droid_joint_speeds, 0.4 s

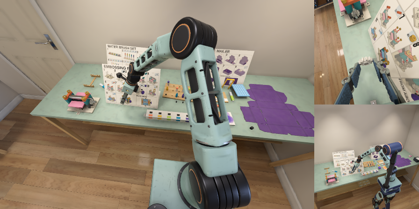R joints -14 50 28 92 3 27 -58, 481 423 136, 0 45 -89, 100 -6 -3, 40. Torso joints 427. Base. Head 6 53. Camera -6 143 754, 60 6 -80, 11 -99 0

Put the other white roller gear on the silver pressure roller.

[-0.27, 0.37, 0.18, -0.48, -0.01, -0.27, -0.03, 0.78, 0.000, 0.000, 0.000, 0.000, 0.00, 0.00]
